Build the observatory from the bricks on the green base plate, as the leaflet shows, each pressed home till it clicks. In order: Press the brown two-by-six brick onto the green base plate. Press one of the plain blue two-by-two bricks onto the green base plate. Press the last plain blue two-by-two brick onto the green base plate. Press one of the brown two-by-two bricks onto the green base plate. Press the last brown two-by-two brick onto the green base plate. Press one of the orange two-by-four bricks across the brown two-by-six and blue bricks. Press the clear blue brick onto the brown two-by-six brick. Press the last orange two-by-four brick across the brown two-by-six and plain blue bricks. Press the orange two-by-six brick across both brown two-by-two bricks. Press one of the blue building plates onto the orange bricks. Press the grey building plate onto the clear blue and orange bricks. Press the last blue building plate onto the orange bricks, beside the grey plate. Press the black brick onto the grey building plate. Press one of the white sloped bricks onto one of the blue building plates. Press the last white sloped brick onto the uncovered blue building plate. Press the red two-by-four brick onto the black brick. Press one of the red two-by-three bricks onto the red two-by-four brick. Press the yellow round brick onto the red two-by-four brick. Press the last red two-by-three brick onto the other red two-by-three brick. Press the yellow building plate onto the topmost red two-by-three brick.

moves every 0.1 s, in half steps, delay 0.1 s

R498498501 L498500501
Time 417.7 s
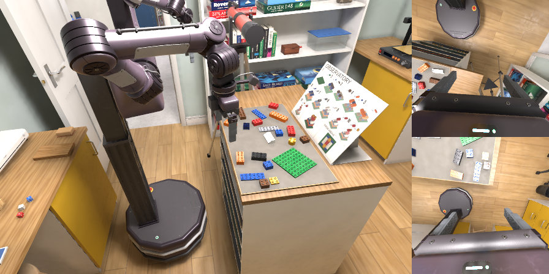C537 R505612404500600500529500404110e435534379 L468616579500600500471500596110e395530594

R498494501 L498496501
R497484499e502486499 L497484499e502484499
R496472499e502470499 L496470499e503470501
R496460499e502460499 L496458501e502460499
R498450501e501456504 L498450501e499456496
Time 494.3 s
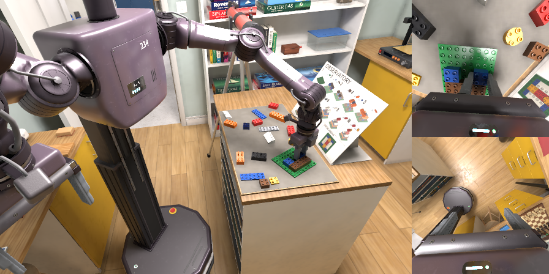C537 R435579302500600500456500410110e365502332 L585677436500600500585500552031e532568472

L499506503
L499512503
L499514503
L499516503
L499514503
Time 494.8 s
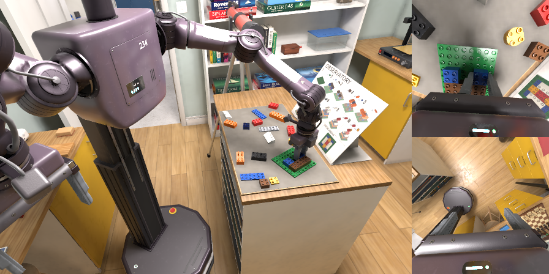C537 R435579302500600500456500410110e366502332 L585678436500600500585500553031e531569470

hold
L499512503500500500500
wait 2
L499506503
L499500503500500500510
L499498503
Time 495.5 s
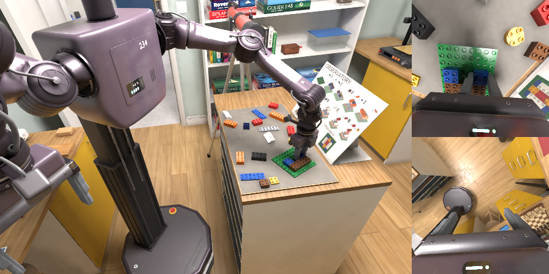C537 R435579302500600500456500410110e366502332 L585678436500600500585500553031e531569471

hold
hold
hold
hold
L496496501
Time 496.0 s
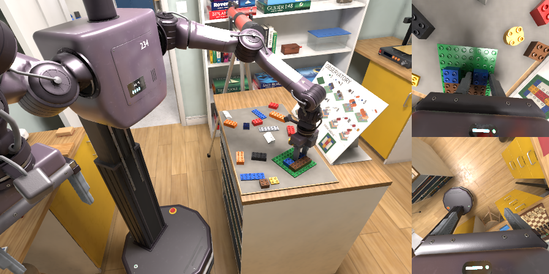C537 R435579302500600500456500410110e365502332 L585678436500600500585500552041e532569471

L496480501
L496462499
L479462488500506500500
L456474475500514500503
L437484456500520500500e504482505
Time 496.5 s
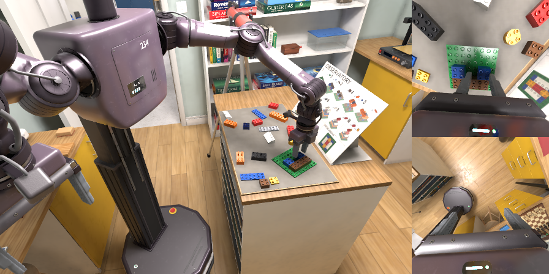C537 R435579302500600500456500410110e365502332 L580671432500600500588500548041e532564476

L424494447500522500500
L420498442500524500500
L418500443500524500500
L418500443499524503500
L418500445499524503500
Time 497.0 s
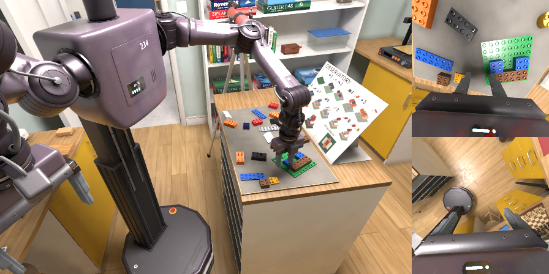C537 R435579302500600500456500410110e366502332 L559670416500600500596500527044e533563475

L422500448500522500500e501500466
L427502452500520500500e500500462
L445500461500516500500
L460500473500512500500
L479500488
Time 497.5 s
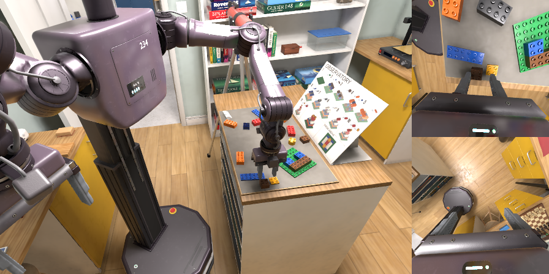C537 R435579302500600500456500410110e366502332 L542670404500600500599499510044e533563467

hold
hold
hold
hold
hold
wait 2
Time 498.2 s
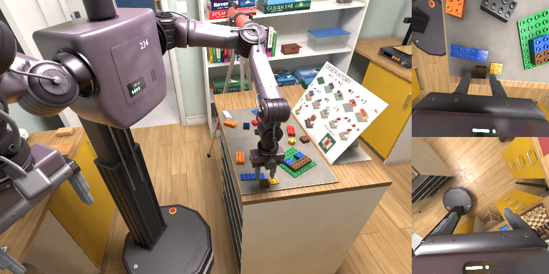C537 R435579302500600500456500410110e366502332 L541671404500600500600500510044e533563467

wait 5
L497502499
L497504497
L496508499
L499512503
L499522504
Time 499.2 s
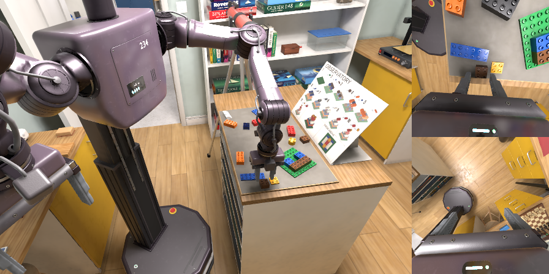C537 R435579302500600500456500410110e366502332 L540672403500600500600500510044e532565466

L499528503
L499526503
L501516502
L499508503
hold
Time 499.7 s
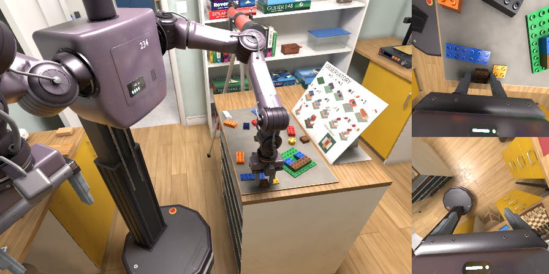C537 R435579302500600500456500410110e366502332 L541678403500600500600500510044e531568464

hold
L499498504500500500473
hold
hold
hold
hold
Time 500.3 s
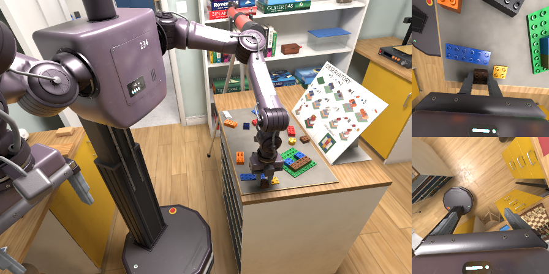C537 R435579302500600500456500410110e366502332 L541678403500600500600500510031e531568464

hold
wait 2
L499490503
L501480504
L509472514498494501500
L518468528498486501500
